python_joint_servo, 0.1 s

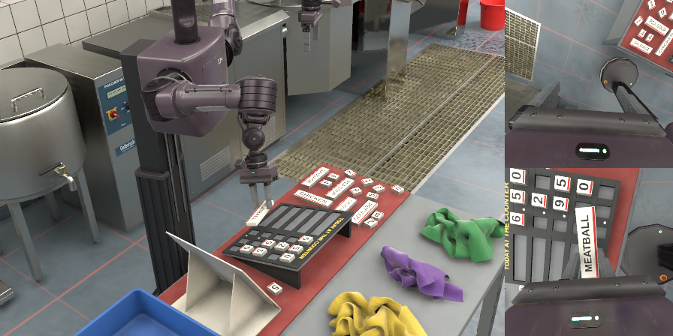R joints 103 8 -125 128 -80 -13 123, 320 -140 99, 22 -34 -91, -96 6 -26, 33. L joints 20 142 -15 115 -77 48 105, 311 461 402, 0 0 -100, 0 -100 0, 110. Torso joints 786. Base. Camera 852 -1497 1145, -32 78 -53, 94 35 -6
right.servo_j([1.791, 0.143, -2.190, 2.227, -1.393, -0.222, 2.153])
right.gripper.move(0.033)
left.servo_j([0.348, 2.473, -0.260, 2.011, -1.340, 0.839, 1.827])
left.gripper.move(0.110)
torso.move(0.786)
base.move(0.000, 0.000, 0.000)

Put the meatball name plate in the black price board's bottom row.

right.servo_j([1.829, -0.060, -2.203, 2.089, -1.321, -0.090, 2.343])
right.gripper.move(0.024)
left.servo_j([0.348, 2.473, -0.257, 2.013, -1.341, 0.840, 1.829])
